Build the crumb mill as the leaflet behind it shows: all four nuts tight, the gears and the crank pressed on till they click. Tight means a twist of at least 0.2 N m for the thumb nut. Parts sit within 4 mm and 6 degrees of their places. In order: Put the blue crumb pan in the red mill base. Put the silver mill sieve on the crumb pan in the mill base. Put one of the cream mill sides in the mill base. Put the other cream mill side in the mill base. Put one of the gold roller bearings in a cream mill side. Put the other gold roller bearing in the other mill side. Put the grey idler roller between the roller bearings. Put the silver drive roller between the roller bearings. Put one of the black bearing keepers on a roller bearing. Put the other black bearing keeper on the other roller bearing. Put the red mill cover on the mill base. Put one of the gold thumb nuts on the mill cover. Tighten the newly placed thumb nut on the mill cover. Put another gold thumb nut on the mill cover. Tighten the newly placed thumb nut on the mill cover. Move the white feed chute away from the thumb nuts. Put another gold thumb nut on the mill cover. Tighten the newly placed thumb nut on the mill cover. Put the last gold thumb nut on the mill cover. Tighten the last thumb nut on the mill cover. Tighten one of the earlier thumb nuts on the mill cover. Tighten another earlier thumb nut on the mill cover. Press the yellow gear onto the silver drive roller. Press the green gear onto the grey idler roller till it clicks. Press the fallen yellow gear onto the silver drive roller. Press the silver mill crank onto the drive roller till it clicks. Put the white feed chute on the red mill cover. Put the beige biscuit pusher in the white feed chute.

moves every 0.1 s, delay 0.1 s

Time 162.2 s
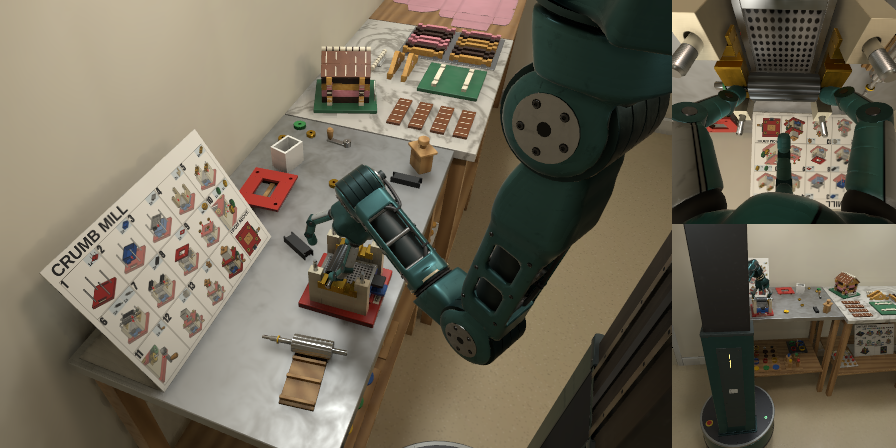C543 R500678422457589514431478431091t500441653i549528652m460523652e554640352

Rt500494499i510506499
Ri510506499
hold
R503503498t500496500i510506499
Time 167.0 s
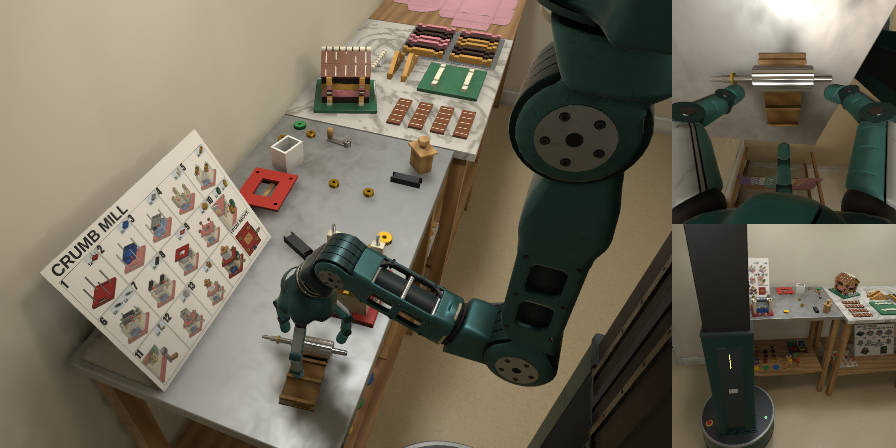C543 R491691375497599486574493433102t500441652i552530652m449529652e565640344

R500514501
R500510500
R500506500
R500502500
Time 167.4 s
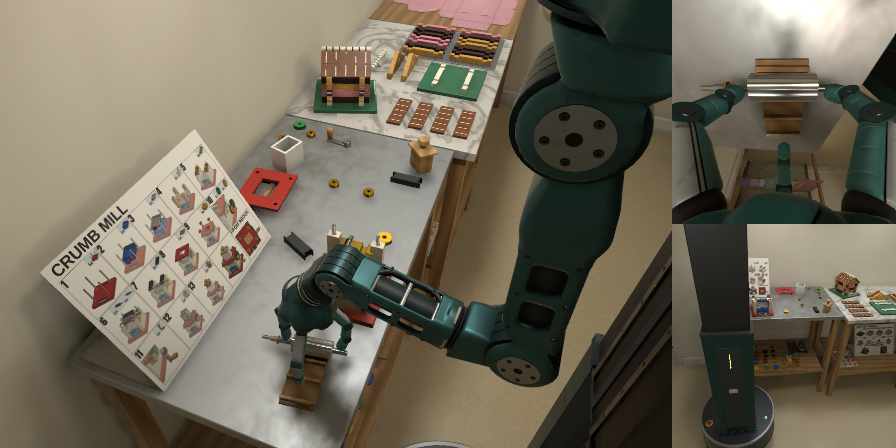C543 R491695375497599486574493433102t500441652i552530652m449529652e566640344

hold
Ri497498500m503498500
Rt500506500i493496500m508496500
Rt500510500i489494500m511494500
Rt500510500i489494500m511494500
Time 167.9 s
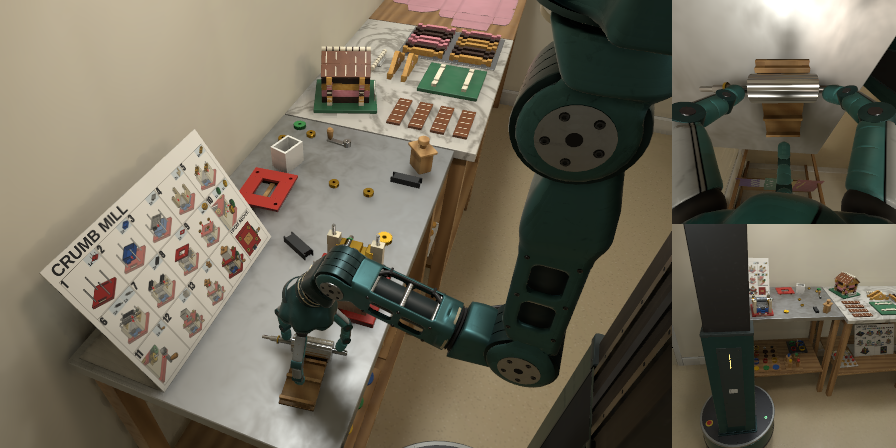C543 R491695375497599486574493433093t500444652i547527652m454527652e566640344

Rt500503500i491495500m504497500
Rt500498500i501500500m504498500
Rt500504500i495497500m504498500
Rt500513499i487492498m512493498
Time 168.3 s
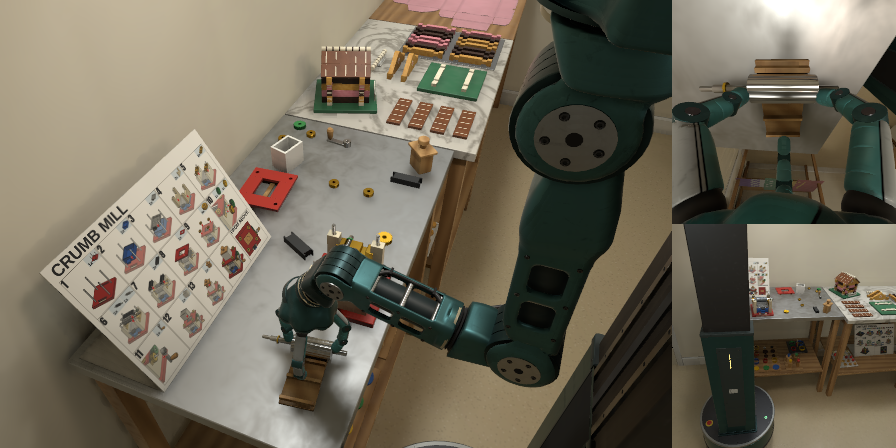C543 R491695375497599486574493433083t500446652i544525653m461522652e566640344

Rt500519497i478487495m519489494
Rt500519497i477487494m517490494
Rt500521497i475485494m513493496
Rm506497499
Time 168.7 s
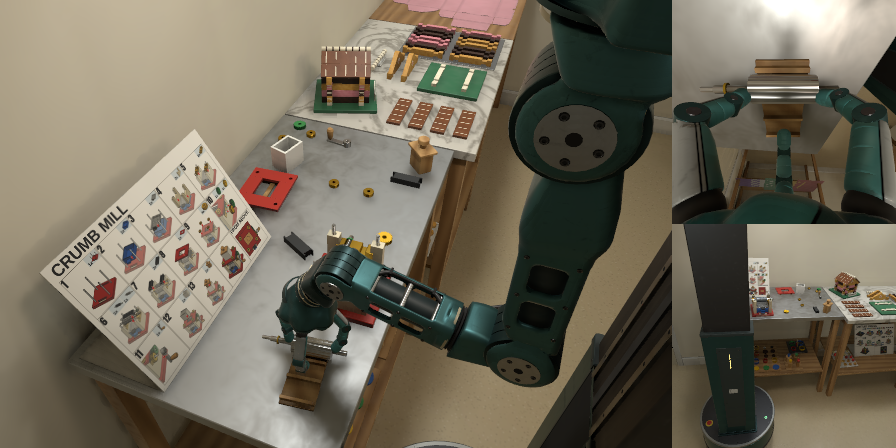C543 R491695375497599486574493433066t500449652i542524652m480512647e566640344

Rm502499500
hold
hold
R500498500
R500495500
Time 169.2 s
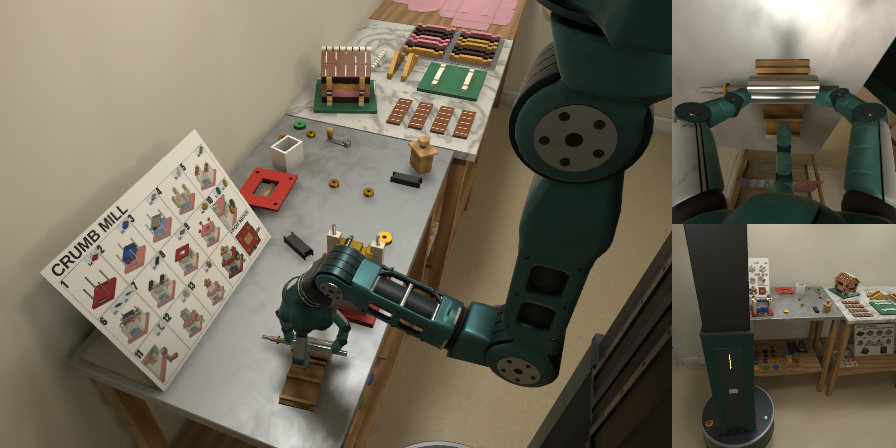C543 R491695375497599486574493433063t500450652i543525653m483510647e566640344

R500488500
R500482500
R500474500
R500469500501502500500
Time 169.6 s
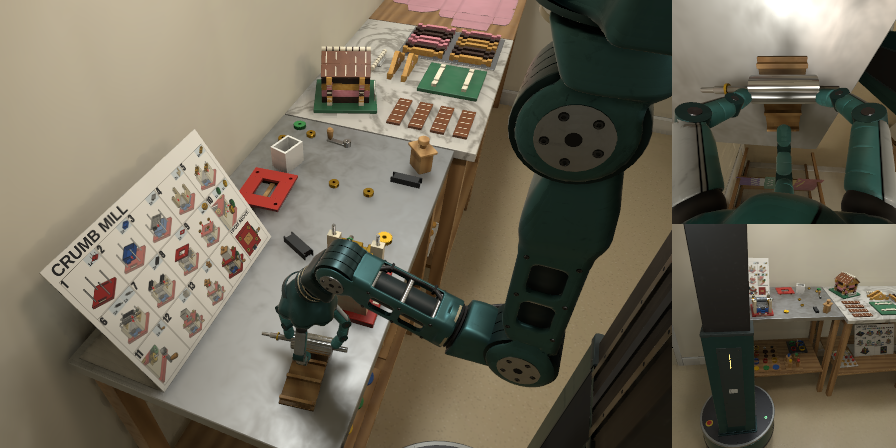C543 R491690375497599486574493433063t500450652i543525653m483510647e565640344

R500470501501505500500
R501472503500509500500
R502470506500513500500
R503469509500516500500
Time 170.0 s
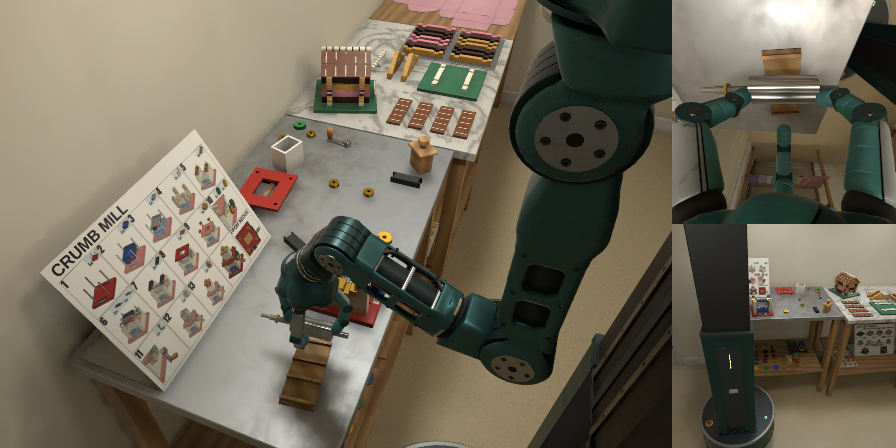C543 R491677376495599487566493426063t500450652i543525653m483510647e563640345

R504470512500517500500
R506473515500517499500
R507477517500518499500
R507481518500518499500
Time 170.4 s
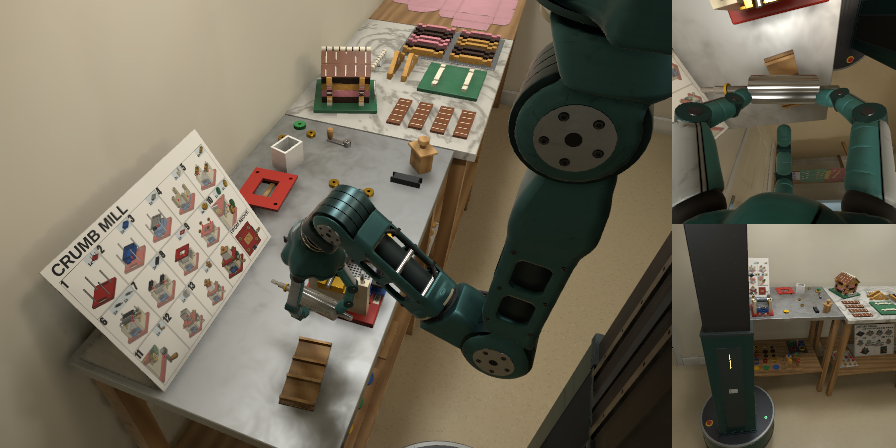C543 R494663382492599489542493409063t500450652i543525653m483510647e556640348

R507484520500518499500
R507486521500518500500
R508489521500518500500
R508491521500518499500
